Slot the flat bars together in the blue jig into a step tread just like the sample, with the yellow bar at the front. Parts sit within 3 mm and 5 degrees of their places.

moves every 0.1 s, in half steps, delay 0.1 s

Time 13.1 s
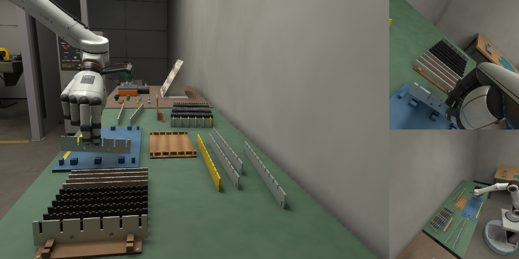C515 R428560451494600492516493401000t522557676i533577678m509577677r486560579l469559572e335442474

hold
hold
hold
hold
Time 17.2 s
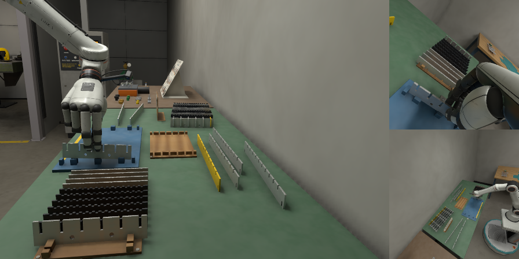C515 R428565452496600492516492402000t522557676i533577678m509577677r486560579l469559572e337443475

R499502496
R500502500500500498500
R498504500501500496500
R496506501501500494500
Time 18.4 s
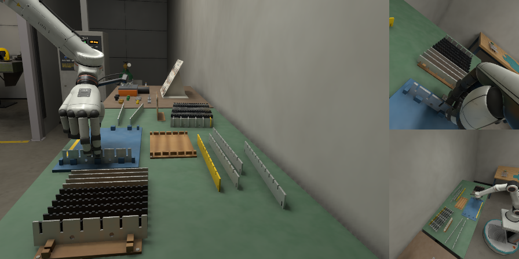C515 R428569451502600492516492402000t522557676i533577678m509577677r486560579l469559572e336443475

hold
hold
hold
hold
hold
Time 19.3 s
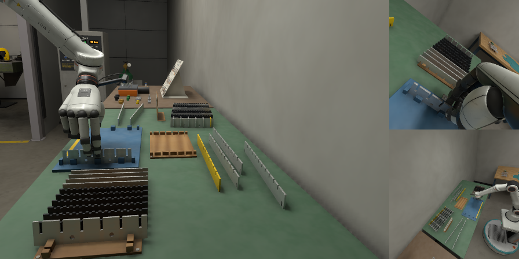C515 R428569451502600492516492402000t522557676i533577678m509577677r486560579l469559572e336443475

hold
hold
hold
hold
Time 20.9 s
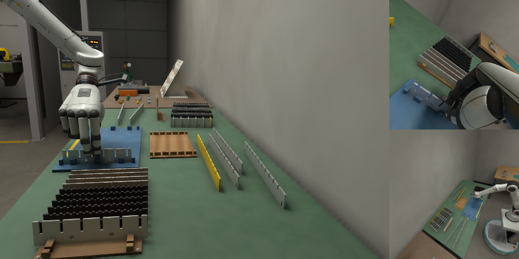C515 R428569451502600492516492402000t522557676i533577678m509577677r486560579l469559572e336443475

hold
hold
hold
hold
hold
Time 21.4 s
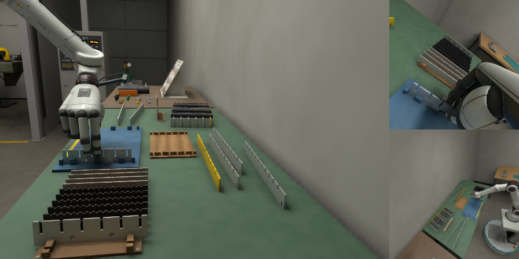C515 R428569451502600492516492402000t522557676i533577678m509577677r486560579l469559572e336443475

hold
hold
hold
hold
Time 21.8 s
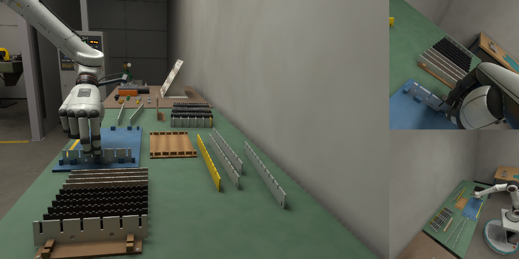C515 R428569451502600492516492402000t522557676i533577678m509577677r486560579l469559572e336443475

hold
hold
hold
hold
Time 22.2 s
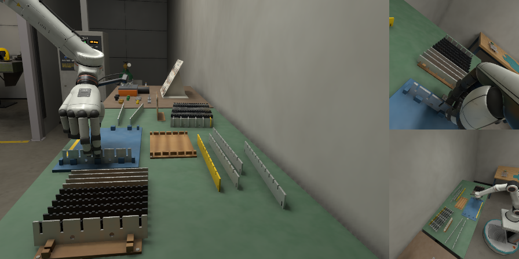C515 R428569451502600492516492402000t522557676i533577678m509577677r486560579l469559572e336443475

hold
hold
hold
hold
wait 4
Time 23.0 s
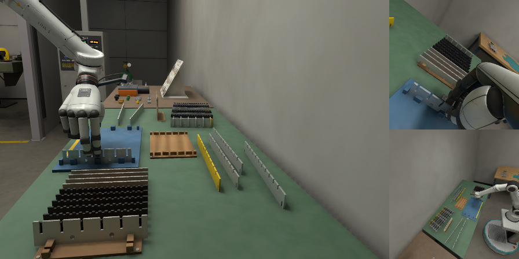C515 R428569451502600492516492402000t522557676i533577678m509577677r486560579l469559572e336443475

hold
hold
hold
hold
hold
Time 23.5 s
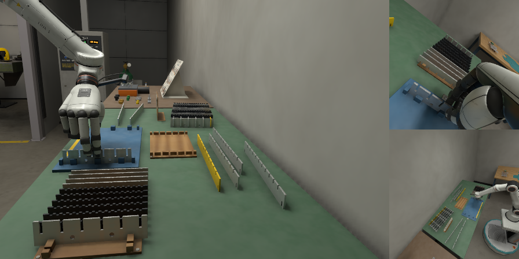C515 R428569451502600492516492402000t522557676i533577678m509577677r486560579l469559572e336443475

hold
Ri499493498r499501500
hold
hold
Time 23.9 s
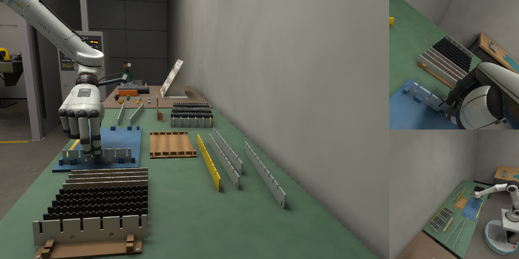C515 R428569451502600492516492402000t522557676i533577678m509577677r486560579l469559572e336443475

hold
R498502500t501509497i499496498m499496498
Rt500502500i500499500m500499500
Rt500499500i500501500m500501500
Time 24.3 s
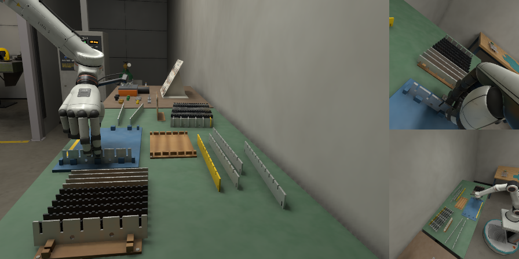C515 R428569451502600492516492402000t522556676i534577678m509577677r485561580l469559572e336443475

R498502498t500499500i500502500m500502500
Rt500498500i500502500m500502500
Rt500498500i500503500m500503500
Rt500496500i500503500m500503500
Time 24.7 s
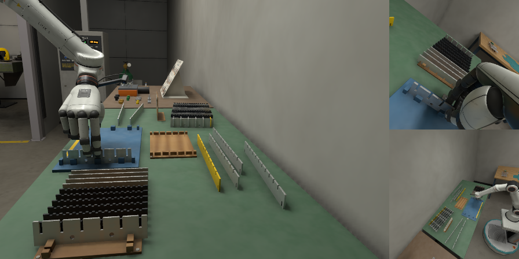C515 R428569451502600492516492402003t521554676i534579678m509579678r485561580l469559572e337443475

Rt500498500i500503500m500503500r500499502l500499502
Rt500498500r500499505l501496504
R498496500t500499500r501498505l500497507
R498484500i500501500m500501500r501498509l500499504
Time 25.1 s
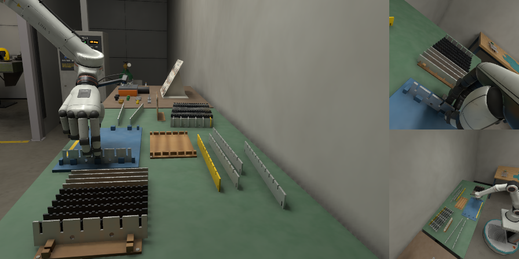C515 R428569451502600492516492402010t521551676i534582678m509582678r485560582l469557574e337443475

R500468498t500499500r500498507l501500503
R502454489r500499507l501500502
R504452475l501500502
R513462447l501500502
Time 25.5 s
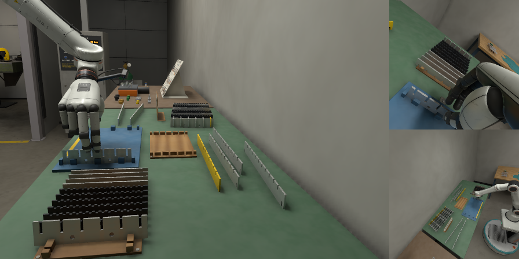C515 R428564451502600492516492402012t521550676i534583678m509583678r486557591l469556580e334441474

R523476421l501500502
R527490402502500500500l500500503
R530498393
R530500391l500500502
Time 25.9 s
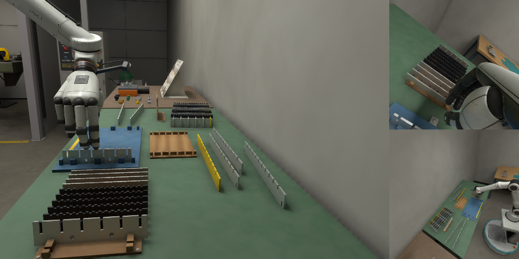C515 R433558436501600493516493402012t521550676i534583678m509583678r486557593l470556582e334441469

R530500391
R530500393500502498500
R530500391
R530500393
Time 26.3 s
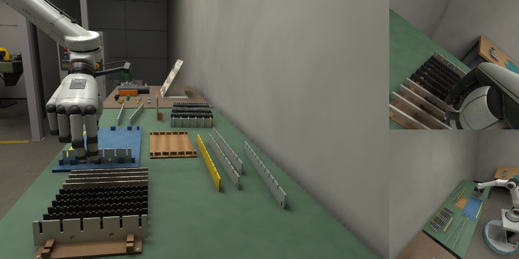C515 R439558412501600495516495401012t521550676i534583678m509583678r486557593l470556584e339445461

R530500395498500498500
R530500393
R530500391
R528502396500500498500
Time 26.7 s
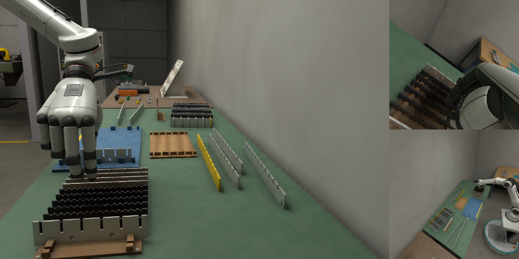C515 R446559389500600495515495401012t521550676i534583678m509583678r486557593l470556584e346451451

R529502401
R524506417
R519508434
R511510459
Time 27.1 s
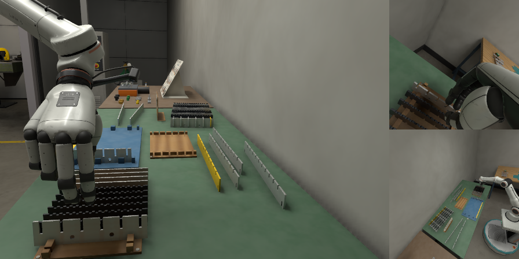C515 R452560368500600496515496401012t521550676i534583678m509583678r486557593l470556584e353460441

R505510481
R501508494
hold
hold
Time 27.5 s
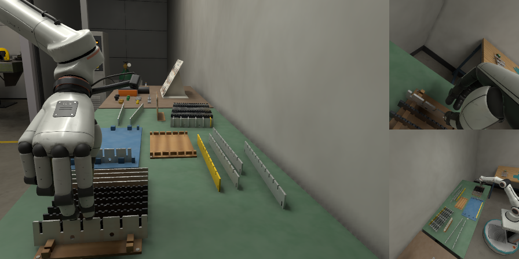C515 R454562362501600496515496401012t521550676i534583678m509583678r486557593l470556584e355464438

hold
hold
hold
R496496503
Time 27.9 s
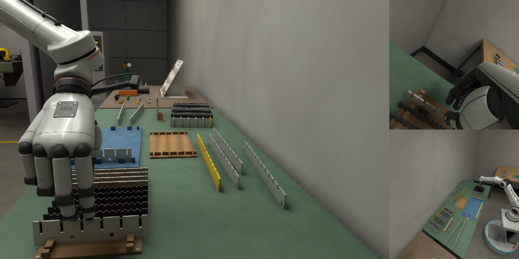C515 R454563362501600495515495401012t521550676i534583678m509583678r486557593l470556584e355464438

R497496505
hold
hold
hold
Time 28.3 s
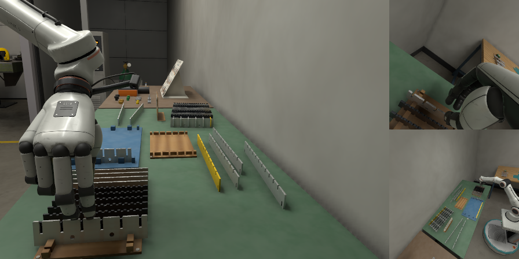C515 R454562362501600495515495401012t521550676i534583678m509583678r486557593l470556584e355464438

hold
hold
hold
hold
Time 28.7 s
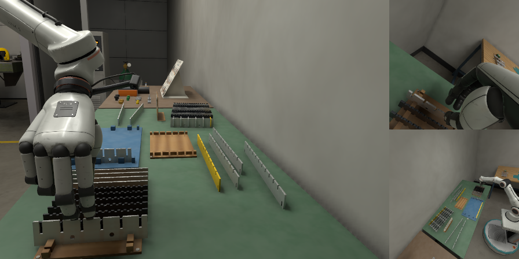C515 R454562362501600495515495401012t521550676i534583678m509583678r486557593l470556584e355464438

hold
hold
hold
hold
hold
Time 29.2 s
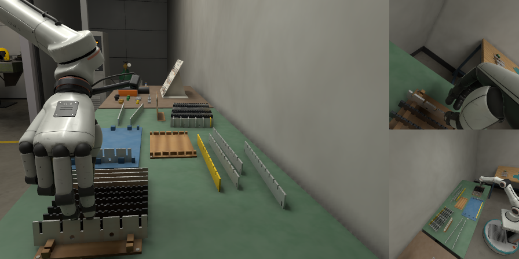C515 R454562362501600495515495401012t521550676i534583678m509583678r486557593l470556584e355464438

hold
hold
hold
hold
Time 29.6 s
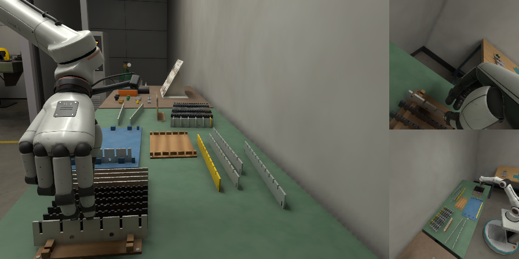C515 R454562362501600495515495401012t521550676i534583678m509583678r486557593l470556584e355464438

hold
hold
hold
hold
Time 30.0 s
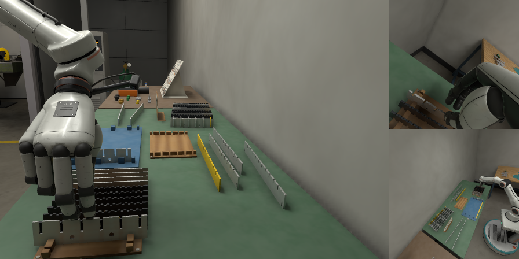C515 R454562362501600495515495401012t521550676i534583678m509583678r486557593l470556584e355464438

hold
hold
hold
hold
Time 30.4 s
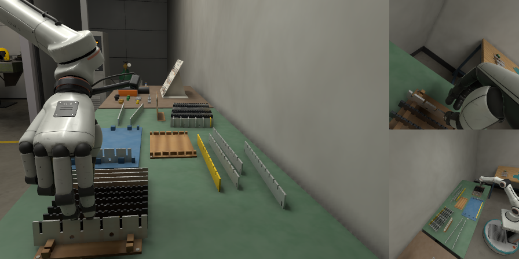C515 R454562362501600495515495401012t521550676i534583678m509583678r486557593l470556584e355464438

hold
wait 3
R498506500
R498514500500502502500
R498520500
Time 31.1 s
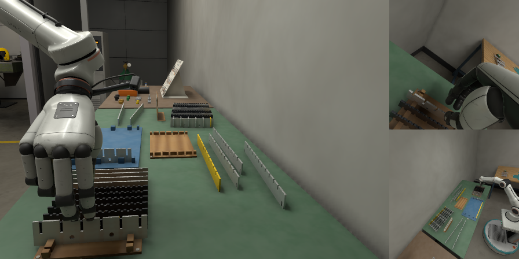C515 R454564362501600495515495401012t521550676i534583678m509583678r486557593l470556584e355464438

R498522500
R498520498
R498514498
R500510498
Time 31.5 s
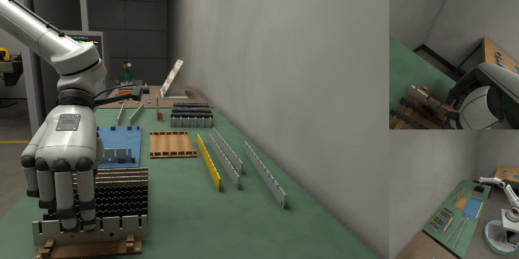C515 R454568362500600495514496401012t521550676i534583678m509583678r486557593l470556584e357467437

R500510498t500502500i500497500m500498500
R498504502t500504500i500495500m500495500
R495498507i500494500
Rt500504500i500494500m500495500
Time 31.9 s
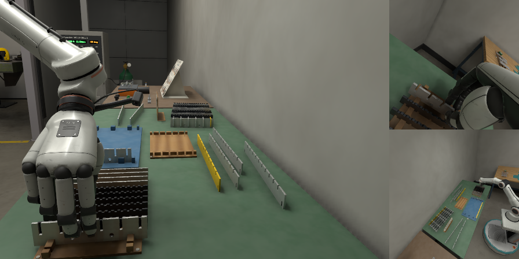C515 R454570362500600495515496401006t521553676i534580678m509580678r486557593l470556584e357468437

Rt500503500i500494500m500495500
Rt500499500i499498499m500495500
Rt500504499i499497499m500499499
Rt501511496i498496498m500498498r499500497l501500497
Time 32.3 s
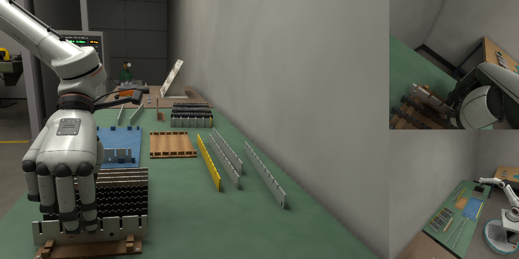C515 R454570362500600495515495401002t521552677i534575678m509575678r486557593l470556584e357467437

Rt502518494i498493498m499496497r500500496l501501496
R498498502t502517494i498492497m499494497r500500496
Ri498491497m499493497r500500496l501501496
R498496502r500500496
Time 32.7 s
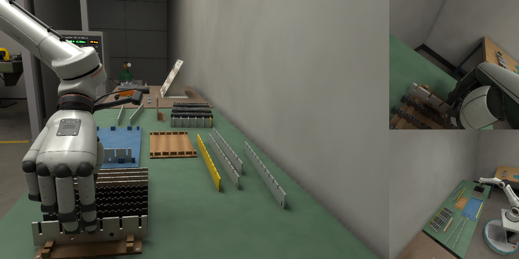C515 R454570362500600495514495401000t521556676i533576678m509576677r486557589l470557580e357467437

R498484502r500501496l500501497
R498470500r500501496l500501497
R496450501
R496440501r499501496l500501497
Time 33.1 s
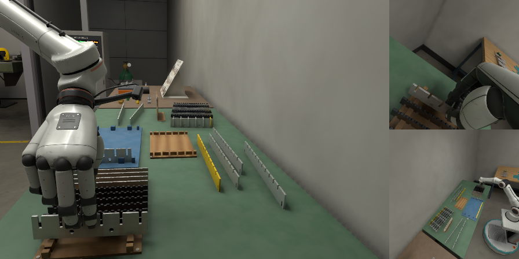C515 R454567362500600495514495401000t521555676i533575678m508576677r486558584l470558576e357466438

R498448500
R498466502
Rr500502498l500501498
hold
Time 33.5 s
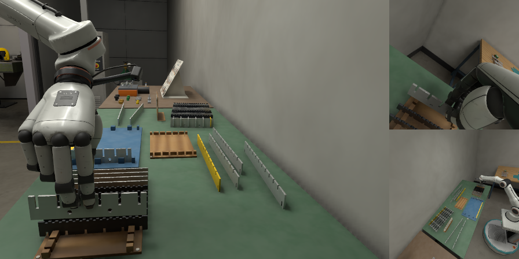C515 R454558362500600495515495401000t521555676i533575678m508576678r486559581l469559573e354463439

R496498501
hold
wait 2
B501503500
B505512500
